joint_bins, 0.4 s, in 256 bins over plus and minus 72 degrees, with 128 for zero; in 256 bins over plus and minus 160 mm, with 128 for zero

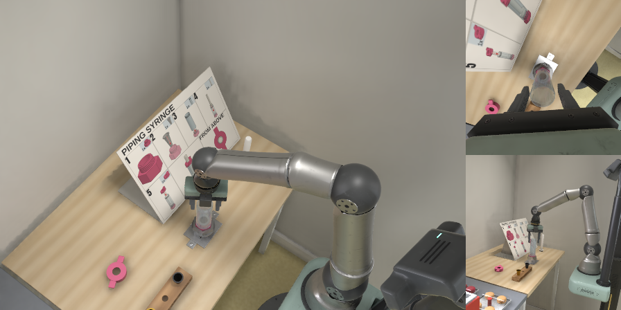R joints 3 9 9 113 -2 58 -116, 459 38 162, 0 0 -100, -84 -55 0, 58. Torso joints 428. Camera 147 532 1300, 25 -50 -83, -83 -56 8

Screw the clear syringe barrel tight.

128 128 128 128 128 128 128 88 128
